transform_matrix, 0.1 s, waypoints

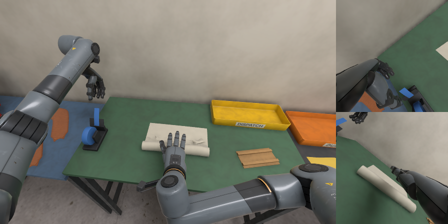R 415 20 63, 33 -1 -94, 94 -3 33, 29, tips 61 101 75, 33 141 99, 6 153 102, -22 143 99. L 640 394 172, -54 0 -84, -84 1 54, 62, tips 16 -7 124, 27 -85 125, 6 -86 125, -16 -86 121. Base. Camera 131 8 606, 71 7 -70, 10 -100 0
right matrix: 0.030 0.942 0.335 0.415 1.000 -0.027 -0.012 0.020 -0.002 0.335 -0.942 0.063; gripper: 0.029; thumb: 0.061 0.101 0.075; index: 0.033 0.141 0.099; middle: 0.006 0.153 0.102; ring: -0.022 0.143 0.099
left matrix: -0.004 -0.842 -0.539 0.640 -1.000 0.006 -0.003 0.394 0.006 0.539 -0.842 0.172; gripper: 0.062; thumb: 0.016 -0.007 0.124; index: 0.027 -0.085 0.125; middle: 0.006 -0.086 0.125; ring: -0.016 -0.086 0.121
base: 0.000 0.000 0.000

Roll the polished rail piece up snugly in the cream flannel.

right matrix: 0.029 0.945 0.327 0.415 1.000 -0.025 -0.018 0.020 -0.009 0.327 -0.945 0.062; gripper: 0.027; thumb: 0.057 0.103 0.074; index: 0.033 0.142 0.097; middle: 0.006 0.155 0.100; ring: -0.022 0.144 0.098
left matrix: -0.005 -0.845 -0.535 0.641 -1.000 0.006 -0.001 0.393 0.005 0.535 -0.845 0.172; gripper: 0.064; thumb: 0.016 0.001 0.124; index: 0.028 -0.094 0.126; middle: 0.006 -0.065 0.114; ring: -0.015 -0.070 0.115
base: 0.000 0.000 -0.001
